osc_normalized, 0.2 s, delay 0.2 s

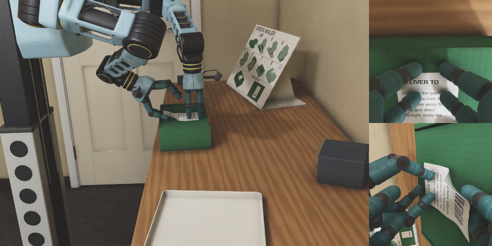R 370 -24 119, 83 2 -55, -55 -1 -83, 62, tips 19 -39 131, 19 40 131, -19 46 128, -19 -38 131. L 444 -22 90, 1 0 -100, 3 -100 0, 17, tips 19 16 131, 19 -17 131, -19 -18 131, -19 19 131. Base. Camera 460 -1335 534, -4 94 -34, 100 2 -5

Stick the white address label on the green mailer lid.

[0.011, 0.003, 0.009, 0.000, 0.000, 0.000, -0.10, 0.000, 0.000, 0.000, 0.000, -0.006, 0.000, 0.000, -0.019, 0.013, 0.000, 0.000, 0.000, 0.000, 0.000, 0.000, 0.000, 0.000, 0.000, 0.37, 0.001, 0.007, -0.001, 0.000, 0.000, 0.000, 0.000, 0.000, 0.000, 0.000, 0.000, 0.000, 0.000, 0.000, 0.000]
